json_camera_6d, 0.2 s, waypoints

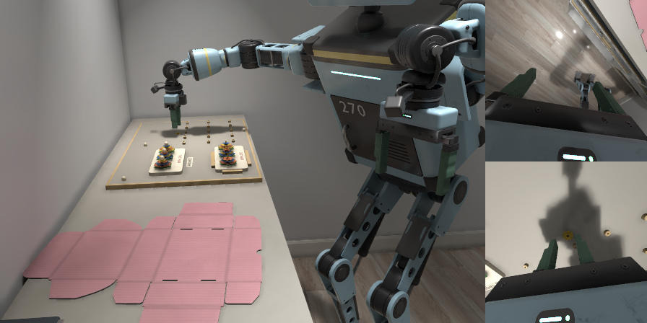R -259 -148 1750, 3 95 32, 16 -32 93, 34. L 280 24 748, 2 94 33, -55 -26 79, 110. Base. Camera 491, -2 -94 -33
{"right": {"position": [-0.259, -0.148, 1.750], "rotation": [-0.986, -0.025, 0.165, 0.164, -0.322, 0.932], "gripper": 0.034}, "left": {"position": [0.280, 0.024, 0.748], "rotation": [-0.832, 0.202, -0.516, -0.554, -0.263, 0.790], "gripper": 0.110}, "base": [0.000, 0.000, 0.000]}

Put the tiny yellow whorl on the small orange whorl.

{"right": {"position": [-0.256, -0.130, 1.759], "rotation": [-0.985, -0.033, 0.170, 0.171, -0.325, 0.930], "gripper": 0.034}, "left": {"position": [0.280, 0.024, 0.748], "rotation": [-0.832, 0.202, -0.516, -0.554, -0.263, 0.790], "gripper": 0.110}, "base": [0.000, 0.000, 0.000]}
